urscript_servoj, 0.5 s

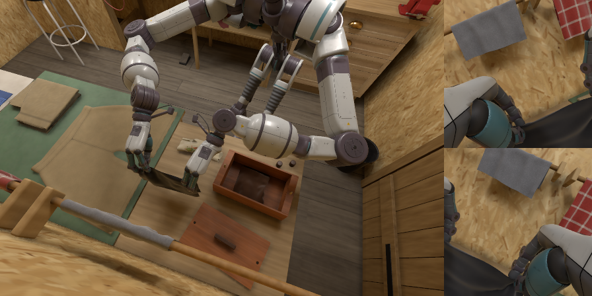R joints 97 42 -70 102 36 -42 53, 878 -47 965, 36 32 -88, 85 28 45, 0, tips 17 55 150, 32 63 154, 5 70 154. L joints 93 42 -69 115 11 -83 85, 826 123 962, 46 -4 -88, -85 -28 -44, 0, tips 22 -54 151, 30 -73 154, 6 -68 152. Torso joints 397. Camera 974 356 1690, -40 -27 -88, -59 81 2
servoj([1.6872, 0.7411, -1.2163, 1.7737, 0.6271, -0.7340, 0.9319]) # right
rq_move(255) # right
set_thumb([0.017, 0.055, 0.150]) # right
set_index([0.032, 0.063, 0.154]) # right
set_middle([0.005, 0.070, 0.154]) # right
servoj([1.6193, 0.7381, -1.1960, 2.0091, 0.1972, -1.4419, 1.4901]) # left
rq_move(255) # left
set_thumb([0.022, -0.054, 0.151]) # left
set_index([0.030, -0.073, 0.154]) # left
set_middle([0.006, -0.068, 0.152]) # left
set_torso([0.397])

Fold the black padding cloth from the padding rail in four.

servoj([1.7446, 0.6151, -1.2500, 1.5261, 0.6729, -0.6257, 0.8473]) # right
set_thumb([0.025, 0.082, 0.138]) # right
set_index([0.028, 0.044, 0.144]) # right
set_middle([0.006, 0.060, 0.149]) # right
servoj([1.6543, 0.6980, -1.1997, 1.8062, 0.1866, -1.2825, 1.4512]) # left
set_thumb([0.025, -0.081, 0.138]) # left
set_index([0.029, -0.051, 0.145]) # left
set_middle([0.007, -0.063, 0.150]) # left
set_torso([0.396])
